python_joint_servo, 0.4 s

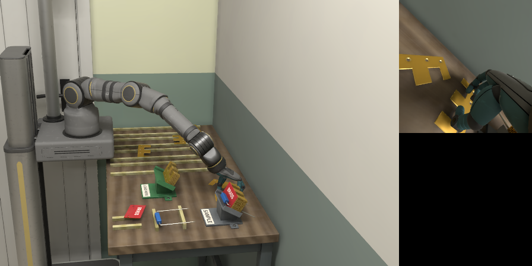R joints 38 75 -19 42 -123 -43 113, 553 -399 855, -2 -2 -100, 99 -13 -1, 18, tips 14 18 91, 14 61 92, 6 37 62. Torso joints 592. Base. Camera 157 -1789 1626, 19 92 -36, 98 -19 3
arm.servo_j([0.661, 1.315, -0.333, 0.735, -2.151, -0.743, 1.965])
arm.gripper.move(0.018)
arm.move_thumb(0.014, 0.018, 0.091)
arm.move_index(0.014, 0.061, 0.092)
arm.move_middle(0.006, 0.037, 0.062)
torso.move(0.592)
base.move(0.000, 0.000, 0.000)

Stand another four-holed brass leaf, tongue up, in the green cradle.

arm.servo_j([0.665, 1.342, -0.331, 0.716, -2.144, -0.734, 1.962])
arm.move_index(0.014, 0.060, 0.091)
arm.move_middle(0.006, 0.037, 0.063)
